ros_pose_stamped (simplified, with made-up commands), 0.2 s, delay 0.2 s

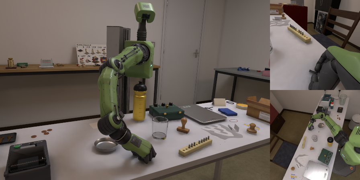R 246 -632 736, 3 45 -89, 100 -8 -1, 4, tips 18 33 106, 18 60 107, 7 44 74, -10 40 66. Base. Camera 403 -1352 1196, -27 93 -24, 96 28 4
pose: {position: {x: 0.2461, y: -0.6317, z: 0.7360}, orientation: {x: -0.715, y: -0.659, z: -0.170, w: 0.160}}
gripper: {position: 0.0038}
thumb: {thumb_x: 0.0183, thumb_y: 0.0330, thumb_z: 0.1062}
index: {index_x: 0.0183, index_y: 0.0600, index_z: 0.1073}
middle: {middle_x: 0.0066, middle_y: 0.0437, middle_z: 0.0737}
ring: {ring_x: -0.0100, ring_y: 0.0402, ring_z: 0.0661}
base: {forward: 0.0000, left: 0.0000, turn_left: 0.000}

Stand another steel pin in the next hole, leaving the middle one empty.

pose: {position: {x: 0.2457, y: -0.6315, z: 0.7349}, orientation: {x: -0.716, y: -0.659, z: -0.169, w: 0.159}}
gripper: {position: 0.0005}
thumb: {thumb_x: 0.0173, thumb_y: 0.0380, thumb_z: 0.1062}
index: {index_x: 0.0194, index_y: 0.0528, index_z: 0.1076}
middle: {middle_x: 0.0065, middle_y: 0.0439, middle_z: 0.0730}
ring: {ring_x: -0.0100, ring_y: 0.0402, ring_z: 0.0654}
base: {forward: 0.0001, left: 0.0000, turn_left: 0.000}
